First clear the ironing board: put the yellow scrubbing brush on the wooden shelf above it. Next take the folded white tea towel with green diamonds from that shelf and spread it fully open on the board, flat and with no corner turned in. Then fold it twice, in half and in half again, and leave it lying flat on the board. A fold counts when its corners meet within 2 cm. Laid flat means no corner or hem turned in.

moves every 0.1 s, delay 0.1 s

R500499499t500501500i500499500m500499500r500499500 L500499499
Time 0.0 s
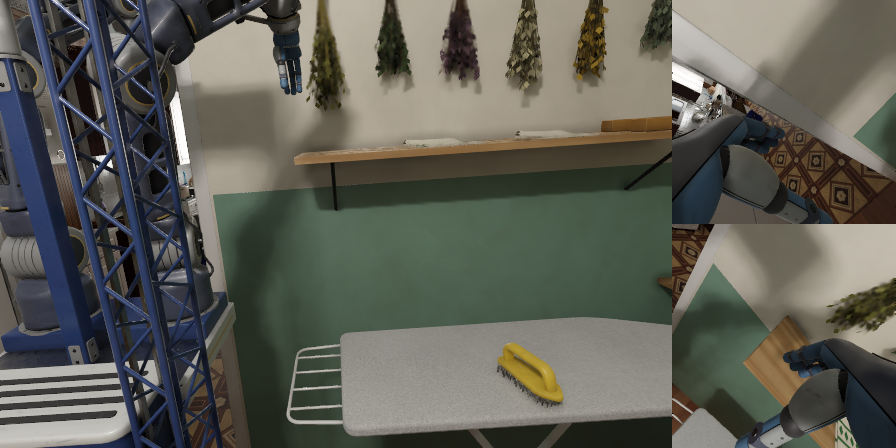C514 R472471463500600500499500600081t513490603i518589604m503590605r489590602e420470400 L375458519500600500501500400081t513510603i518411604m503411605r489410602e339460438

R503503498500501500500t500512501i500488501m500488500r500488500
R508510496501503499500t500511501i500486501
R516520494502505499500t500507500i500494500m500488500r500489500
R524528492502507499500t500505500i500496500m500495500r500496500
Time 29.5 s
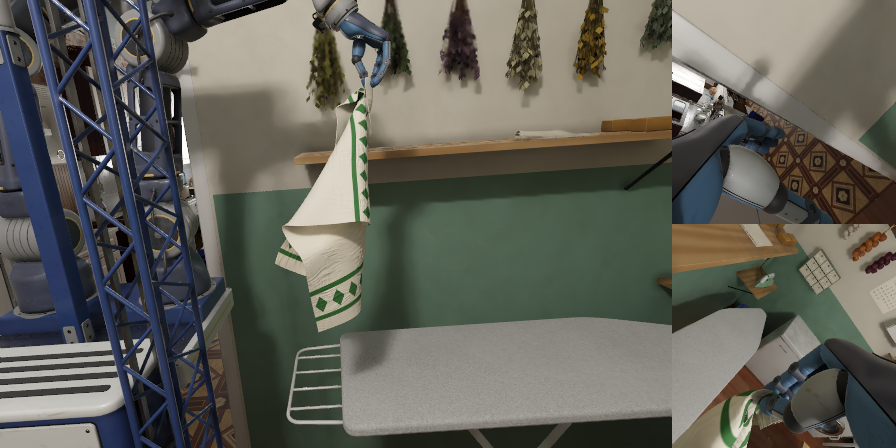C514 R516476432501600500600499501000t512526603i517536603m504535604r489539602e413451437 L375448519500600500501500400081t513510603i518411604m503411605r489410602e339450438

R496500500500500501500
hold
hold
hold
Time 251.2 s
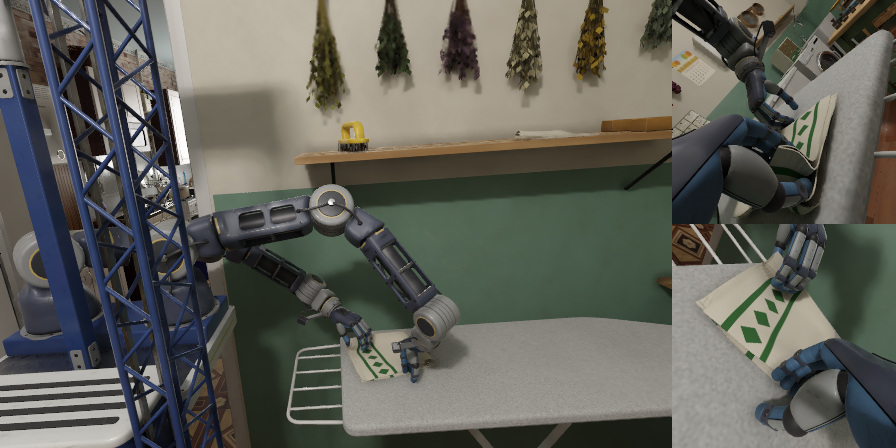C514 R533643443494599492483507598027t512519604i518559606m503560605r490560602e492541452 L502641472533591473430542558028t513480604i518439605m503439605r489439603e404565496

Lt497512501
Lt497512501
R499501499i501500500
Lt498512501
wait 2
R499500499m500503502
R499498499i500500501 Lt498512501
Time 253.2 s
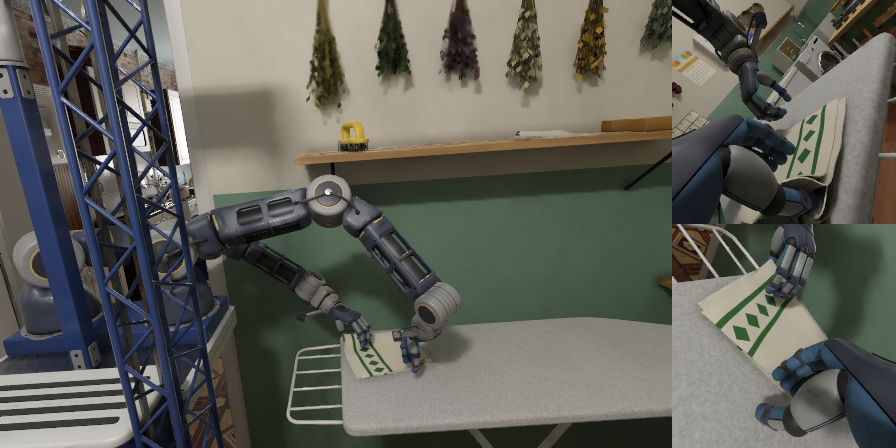C514 R533635442494599491483507598027t512519604i518559605m503559605r490560602e491535452 L502639473532591473430542558040t511492605i518439605m503439605r489439603e403563497

Lt501492500
Lt501493500
Lt501495500
hold
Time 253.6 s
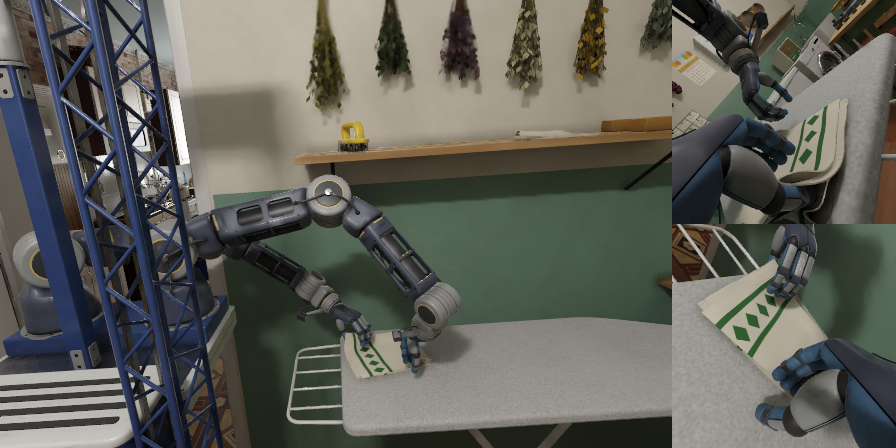C514 R533636442494599491483507598027t512519604i518559605m503559605r490560602e491535452 L502639473532591473430542558032t512484605i518439605m503439605r489439603e403563497

hold
hold
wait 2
L497498501
L496498504
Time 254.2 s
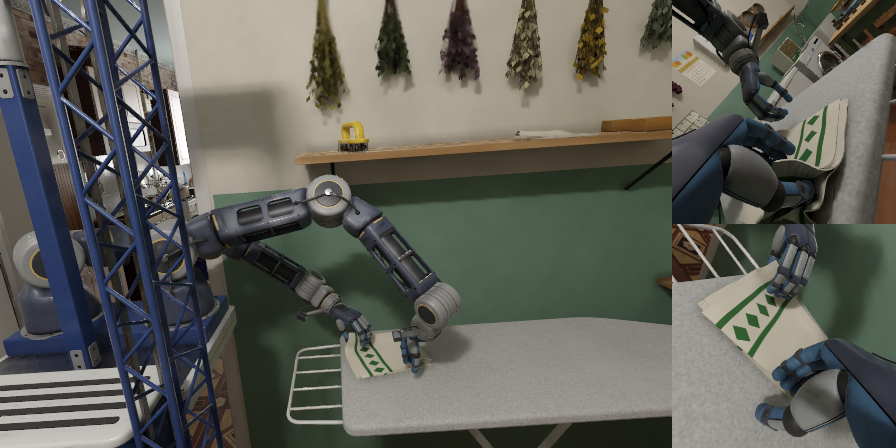C514 R533636442494599491483507598027t512519604i518559605m503559605r490560602e491535452 L502639473532591473430542558030t513482605i518439605m503439605r489439603e403563497

L496497506
L496498506
L496498506500499499500
L496499506
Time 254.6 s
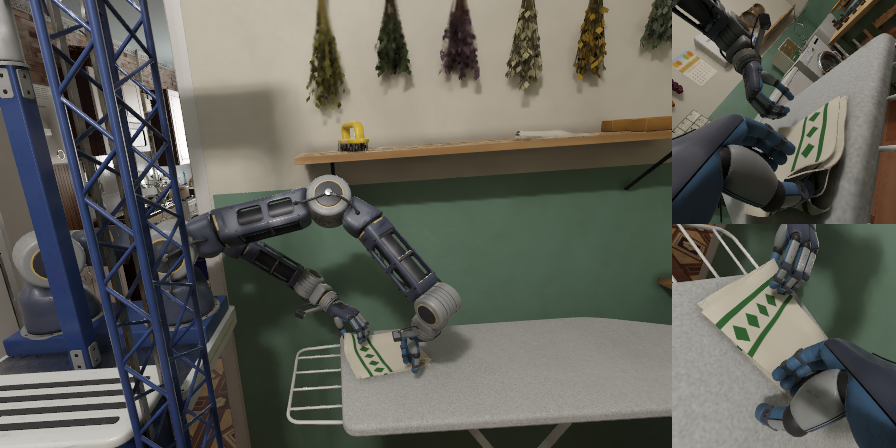C514 R533636442494599491483507598027t512519604i518559605m503559605r490560602e491535452 L501638476533591473430542558030t513482605i518439605m503439605r489439603e402562498

L496500507
L496501506
L496502505
L497503505
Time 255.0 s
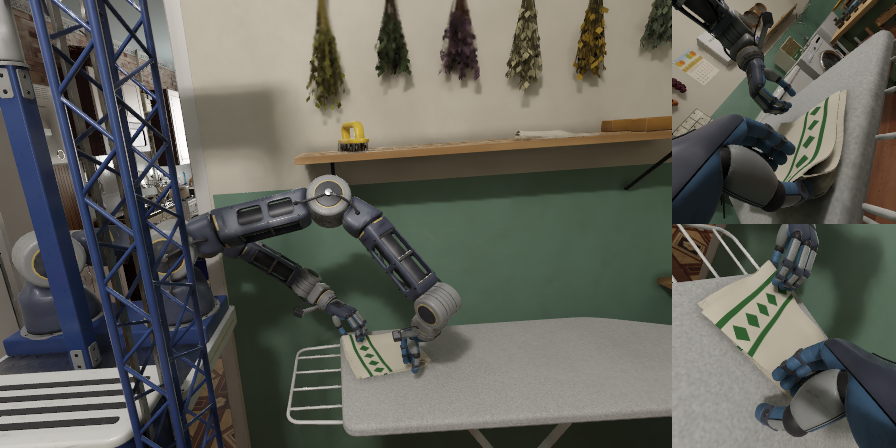C514 R533636442494599491483507598027t512519604i518559605m503559605r490560602e491535452 L499639479534590473430543557030t513482605i518439605m503439605r489439603e400563500

L497504504
L497505503
hold
hold
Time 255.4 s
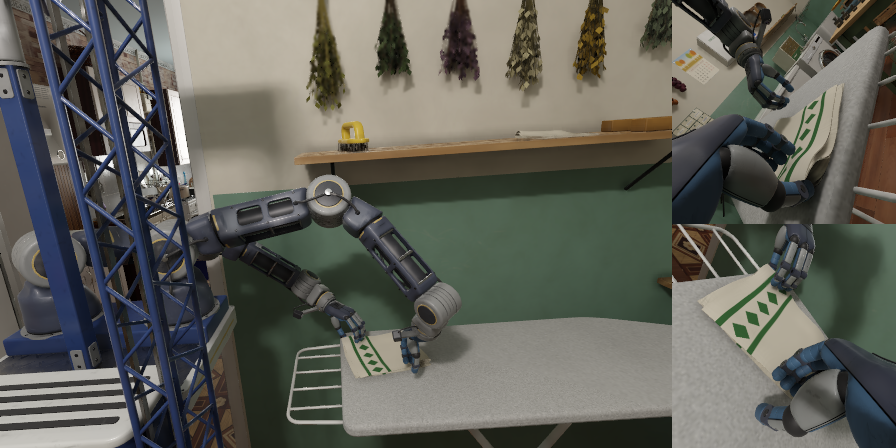C514 R533636442494599491483507598027t512519604i518559605m503559605r490560602e491535452 L498641481533590473430543557030t513482605i518439605m503439605r489439603e400565500

hold
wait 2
L499497501501501500500
L498494503500501500500
L497493505498501499500
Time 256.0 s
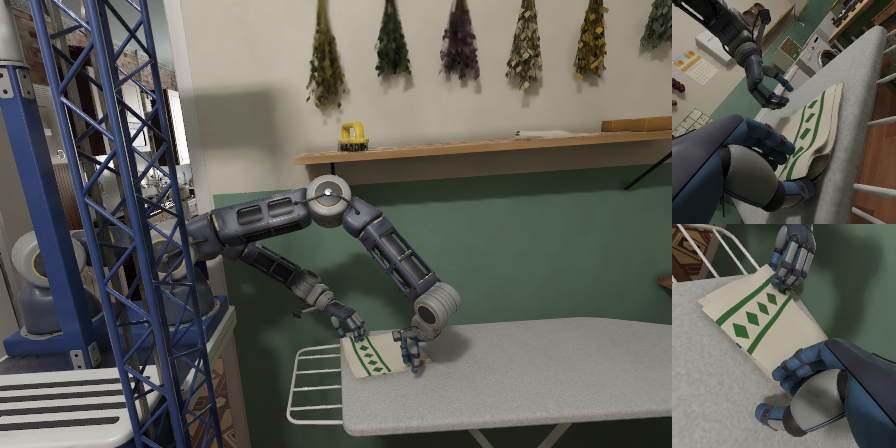C514 R533636442494599491483507598027t512519604i518559605m503559605r490560602e491535452 L498640482533591474430542558030t513482605i518439605m503439605r489439603e400565500

L496494506497500497500
L495495507497500496500
L494495507497500496500
L495495506497500496500
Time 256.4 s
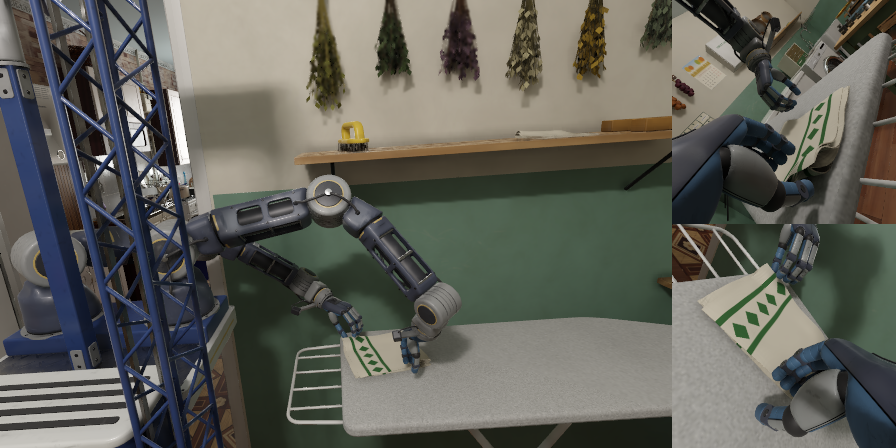C514 R533636442494599491483507598027t512519604i518559605m503559605r490560602e491535452 L497638485537588470432548556030t513482605i518439605m503439605r489439603e398565502

L495495505497500496500
hold
hold
hold
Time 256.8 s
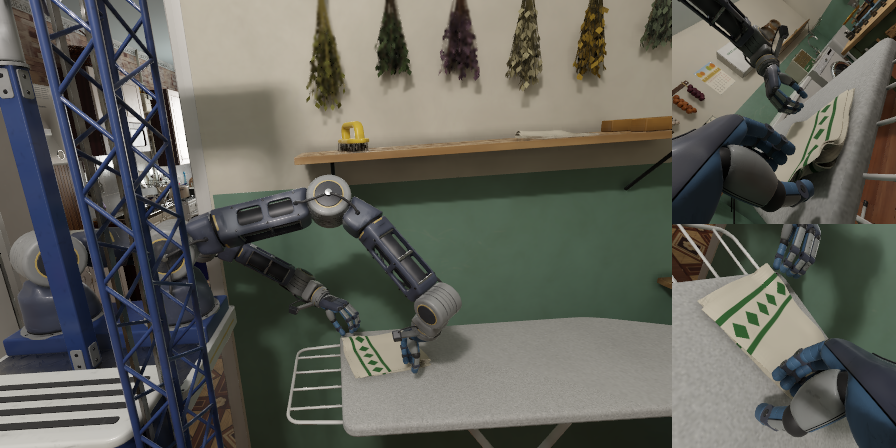C514 R533636442494599491483507598027t512519604i518559605m503559605r490560602e491535452 L496637486541585467434552554030t513482605i518439605m503439605r489439603e395567505

hold
R499491498t500493500i500508500m500507500r500507500 L499491500t500506500i499494500m500494500r500494500
R499482497t500481500i500519500m500518500r500515501 L498482501t500518500i499482500m500482500r500483500
R497473493t500480500i500520500m500519500r500520500 L496472501t500519500i500481500m500481500r500482500
R494468488i500514500m500514500 L493465499i500487500r500487499
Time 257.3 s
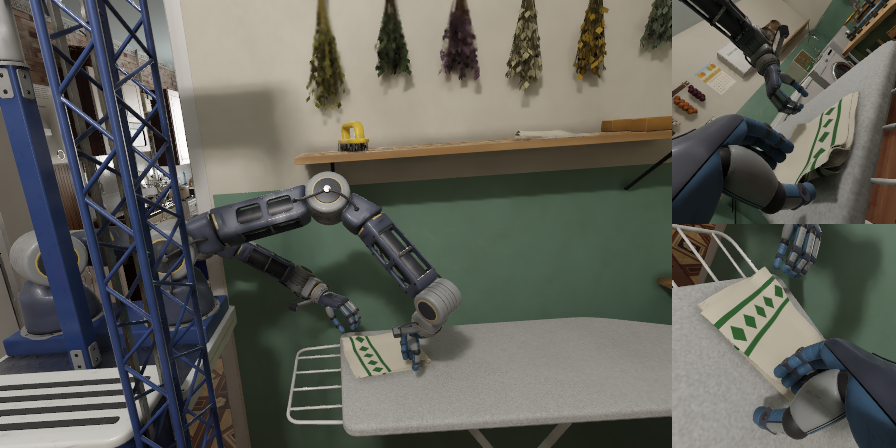C514 R533632441494599491483508598042t512512604i518567605m503567605r490566603e490533452 L496633487541585467434552554043t513488605i517432605m503432605r489432603e394564506

R489469479 L489466499
R483474471 L487472498
R480478468 L486475497
R480479467 L485475496
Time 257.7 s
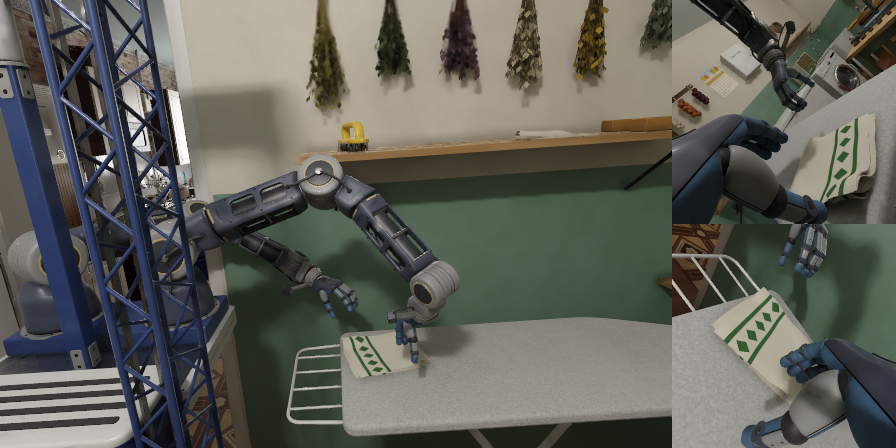C514 R528618431494599491483508598070t512498604i518581605m503580605r489581602e487521448 L491619487541585467434552554070t513502605i518419605m503419605r489420602e387550512

R480479467 L484476496
R480479466 L484476496
R480480467 L485476497
R481481469 L485478497e487478504
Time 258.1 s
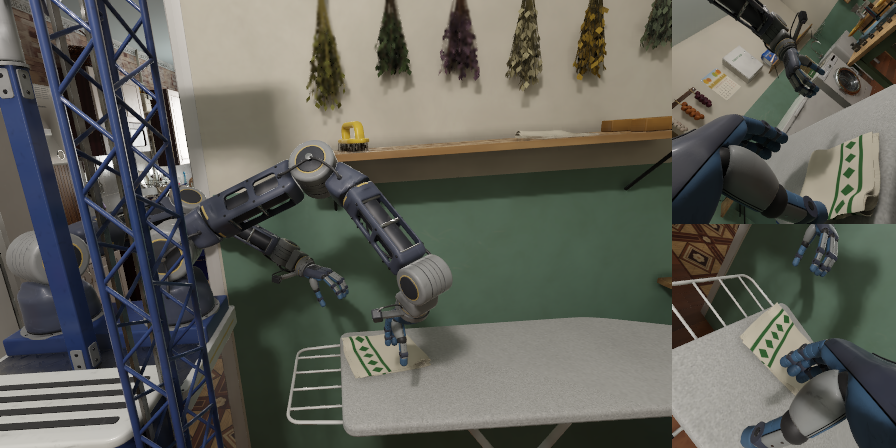C514 R520610417494599491483507598070t512498604i518581605m503581605r490581602e485514442 L485608485541585467434552554070t513502605i518419605m503419605r489419602e380540516

R485485476 L488482497
R490490483 L492487497
R494495490 L496493498
hold
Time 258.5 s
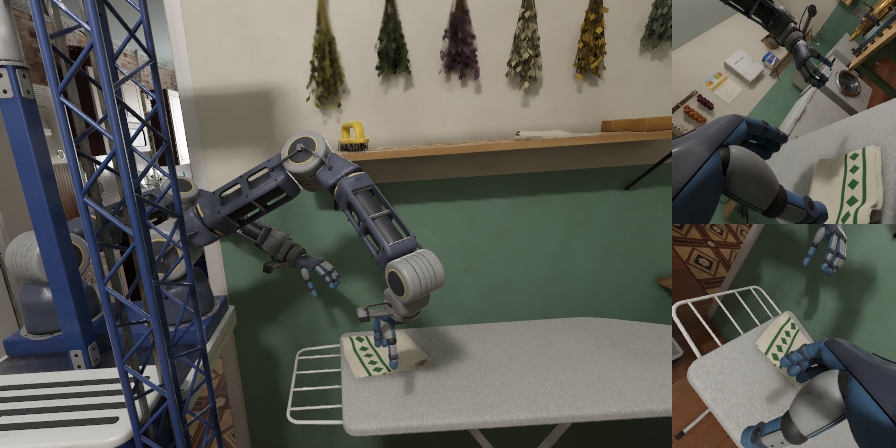C514 R514604408494599491483508598070t512498604i518581605m503581605r490581602e483511438 L481602485541585467434552554070t513502605i518419605m503419605r489419602e376535516

R499499499
hold
hold
hold
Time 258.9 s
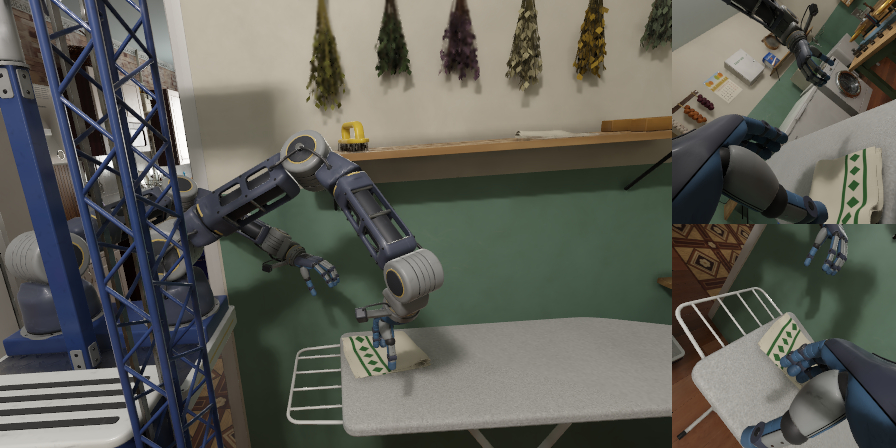C514 R514604407494599491483507598070t512498604i518581605m503581605r490581602e483511438 L480602484541585467434552554070t513502605i518419605m503419605r489419602e376535516

hold
hold
hold
hold
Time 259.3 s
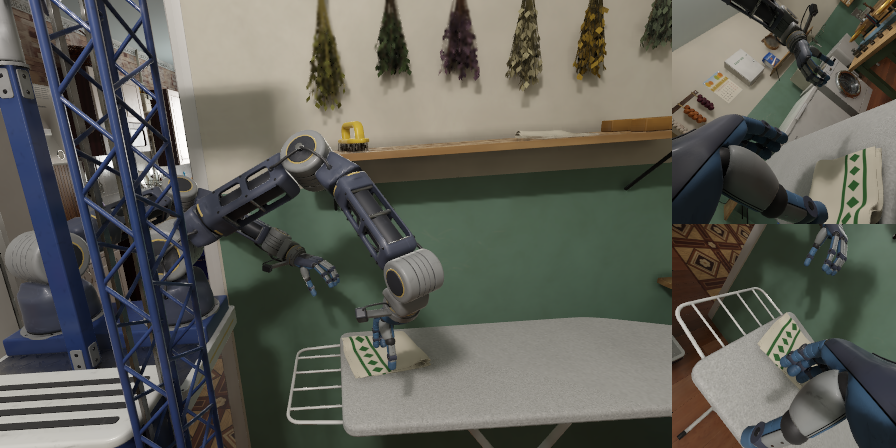C514 R514604407494599491483508598070t512498604i518581605m503581605r490581602e483511438 L481602484540585467434552554070t513502605i518419605m503419605r489419602e377535516

done
